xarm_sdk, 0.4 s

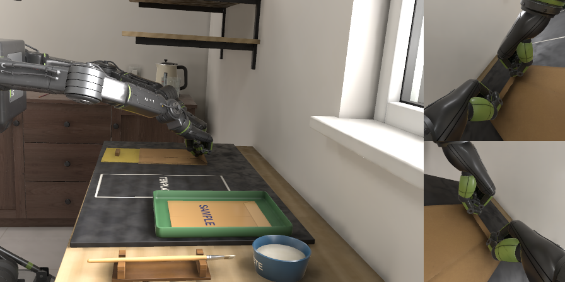R 680 -68 18, 15 8 -98, 88 43 18, 0, tips 34 66 101, 21 42 64, 5 40 64, -10 38 59, -22 37 55. L 683 52 26, 14 -7 -99, -86 49 -16, 0, tips 35 -65 102, 20 -41 63, 5 -40 64, -10 -38 59, -22 -37 55. Base. Camera 473 -1478 413, 17 96 -22, 99 -16 6
right.set_servo_cartesian([680.2, -67.5, 17.8, 169.9, -0.3, 116.1])
right.set_gripper_position(0)
right.move_thumb(34.4, 66.2, 101.0)
right.move_index(20.6, 42.1, 63.9)
right.move_middle(5.3, 40.0, 64.3)
right.move_ring(-10.3, 37.7, 58.6)
right.move_little(-22.2, 37.0, 54.6)
left.set_servo_cartesian([683.4, 51.6, 26.4, -171.0, 0.2, -119.6])
left.set_gripper_position(0)
left.move_thumb(34.6, -64.8, 102.0)
left.move_index(20.3, -41.5, 63.4)
left.move_middle(5.3, -40.1, 63.6)
left.move_ring(-9.8, -37.6, 58.7)
left.move_little(-22.0, -37.4, 54.8)
base.move(0.0, 0.0, 0.0)

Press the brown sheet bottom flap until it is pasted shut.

right.set_servo_cartesian([677.5, -69.6, 3.7, 170.8, 0.3, 116.1])
right.move_thumb(32.4, 56.1, 109.0)
right.move_index(20.6, 42.4, 63.9)
right.move_middle(5.2, 40.3, 65.0)
right.move_ring(-10.0, 37.3, 59.3)
right.move_little(-21.7, 37.2, 54.9)
left.set_servo_cartesian([682.8, 53.1, 6.5, -171.1, 0.2, -119.6])
left.move_thumb(34.4, -65.3, 101.5)
left.move_index(20.3, -41.4, 63.4)
left.move_middle(5.3, -39.9, 63.6)
left.move_ring(-9.8, -38.0, 58.6)
left.move_little(-21.5, -36.9, 54.9)
